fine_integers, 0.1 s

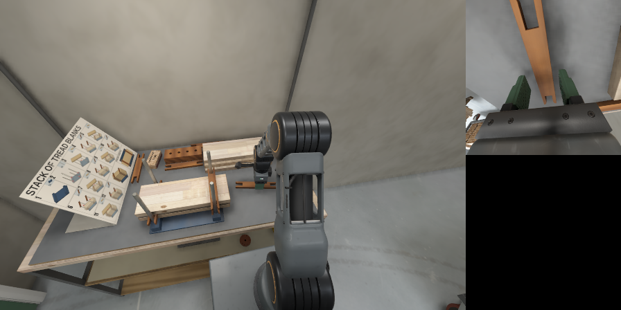R 469 -67 50, 0 0 -100, 98 -22 0, 52. Base. Head -12 46. Camera 19 150 727, 68 -14 -72, -20 -98 0
46879,-6687,5020,-24518,-19622,75,5183,0,0,0,-2031,7978

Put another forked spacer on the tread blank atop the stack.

47002,-6602,3213,-24514,-19631,142,5183,-1,1,0,-2041,7970
